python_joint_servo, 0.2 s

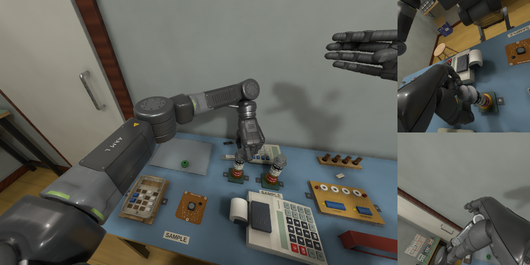R joints 67 42 -19 106 -79 58 -103, 462 -115 505, -19 98 -3, 98 19 -1, 96, tips 15 -12 123, 21 106 124, 4 106 125, -13 107 122, -28 104 102. L joints 93 8 -90 50 124 -100 -105, 497 20 144, 0 1 -100, 87 50 1, 21, tips 17 -21 107, 17 -72 108, 7 -43 74, -10 -40 65, -22 -40 58. Torso joints 269. Camera 105 28 567, 70 29 -65, 36 -93 -2
right.servo_j([1.169, 0.737, -0.325, 1.858, -1.376, 1.018, -1.796])
right.gripper.move(0.096)
right.move_thumb(0.015, -0.012, 0.123)
right.move_index(0.021, 0.106, 0.124)
right.move_middle(0.004, 0.106, 0.125)
right.move_ring(-0.013, 0.107, 0.122)
right.move_little(-0.028, 0.104, 0.102)
left.servo_j([1.618, 0.136, -1.567, 0.872, 2.173, -1.754, -1.826])
left.gripper.move(0.021)
left.move_thumb(0.017, -0.021, 0.107)
left.move_index(0.017, -0.072, 0.108)
left.move_middle(0.007, -0.043, 0.074)
left.move_ring(-0.010, -0.040, 0.065)
left.move_little(-0.022, -0.040, 0.058)
torso.move(0.269)

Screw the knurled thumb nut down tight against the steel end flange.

right.servo_j([1.166, 0.739, -0.322, 1.859, -1.374, 1.018, -1.798])
left.servo_j([1.622, 0.322, -1.576, 1.144, 2.196, -1.422, -1.388])
left.move_ring(-0.010, -0.040, 0.066)
left.move_little(-0.022, -0.040, 0.060)
